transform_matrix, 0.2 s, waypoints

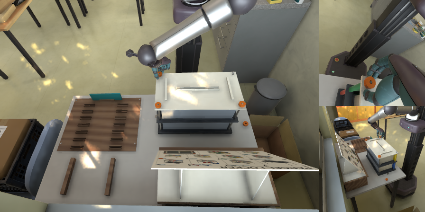R 336 -181 253, 0 0 -100, -93 37 0, 31, tips 14 23 124, 24 68 125, 7 69 125, -10 43 57, -22 41 52. Base. Camera 999 -123 917, -57 -6 -82, -3 100 -6
matrix: -0.369 -0.929 0.002 0.336 -0.929 0.369 0.001 -0.181 -0.002 -0.002 -1.000 0.253; gripper: 0.031; thumb: 0.014 0.023 0.124; index: 0.024 0.068 0.125; middle: 0.007 0.069 0.125; ring: -0.010 0.043 0.057; little: -0.022 0.041 0.052
base: 0.000 0.000 0.000

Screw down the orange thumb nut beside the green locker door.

matrix: 0.230 -0.973 0.000 0.336 -0.973 -0.230 0.001 -0.181 -0.001 -0.001 -1.000 0.254; gripper: 0.032; thumb: 0.015 0.023 0.124; index: 0.024 0.070 0.125; middle: 0.007 0.071 0.125; ring: -0.010 0.041 0.064; little: -0.021 0.039 0.058
